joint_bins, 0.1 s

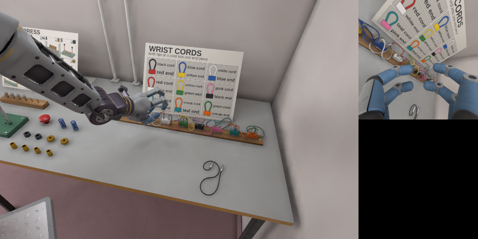R joints -32 14 134 25 -28 4, 833 270 154, 81 27 -52, 57 -16 80, 37, tips 18 -17 131, 18 36 137, -18 18 131, -18 -18 130. Torso joints 300. Camera 601 -259 622, 38 63 -67, 87 -49 3

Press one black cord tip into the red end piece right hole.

136 127 122 125 146 91 72 128 128 128 128 128 128 128 128 128 128 128 128 128
